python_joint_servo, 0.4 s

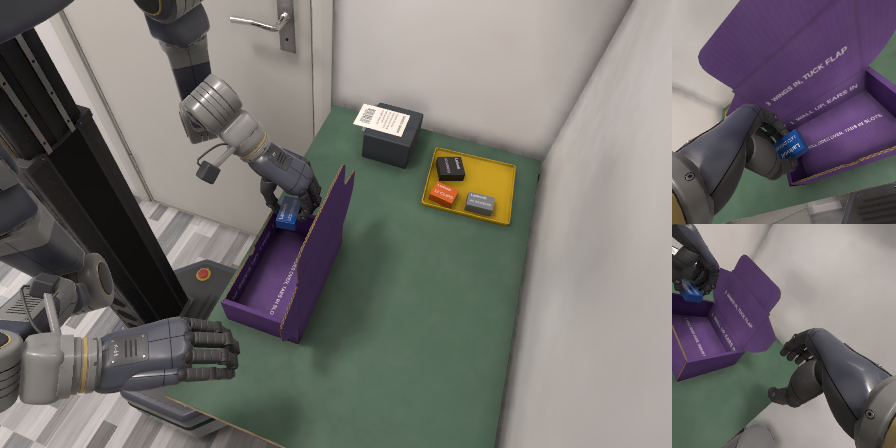R joints 25 3 26 128 66 -107 -53, 356 -244 1010, 34 26 -91, 72 55 42, 54, tips 15 12 125, 21 81 125, 4 81 125, -13 82 122, -28 84 109. L joints -9 0 -37 129 -29 -102 38, 337 66 940, 0 1 -100, -99 -10 0, 31, tips 15 -22 124, 21 -69 125, 4 -69 125, -13 -68 122, -27 -64 110. Torso joints 621. Base. Camera 581 -388 1605, -19 56 -81, 94 35 2
right.servo_j([0.433, 0.045, 0.457, 2.232, 1.151, -1.866, -0.924])
right.gripper.move(0.054)
right.move_thumb(0.015, 0.012, 0.125)
right.move_index(0.021, 0.081, 0.125)
right.move_middle(0.004, 0.081, 0.125)
right.move_ring(-0.013, 0.082, 0.122)
right.move_little(-0.028, 0.084, 0.109)
left.servo_j([-0.150, 0.002, -0.641, 2.255, -0.505, -1.785, 0.660])
left.gripper.move(0.031)
left.move_thumb(0.015, -0.022, 0.124)
left.move_index(0.021, -0.069, 0.125)
left.move_middle(0.004, -0.069, 0.125)
left.move_ring(-0.013, -0.068, 0.122)
left.move_little(-0.027, -0.064, 0.110)
torso.move(0.621)
base.move(0.000, 0.000, 0.000)

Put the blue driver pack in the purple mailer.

right.servo_j([0.434, 0.042, 0.458, 2.235, 1.153, -1.867, -0.925])
right.move_thumb(0.014, 0.012, 0.125)
right.move_index(0.021, 0.082, 0.125)
left.servo_j([-0.292, 0.280, -0.783, 1.941, -0.382, -1.806, 0.951])
left.gripper.move(0.016)
left.move_thumb(0.015, -0.035, 0.122)
left.move_index(0.021, -0.062, 0.124)
left.move_middle(0.004, -0.066, 0.124)
left.move_ring(-0.012, -0.066, 0.121)
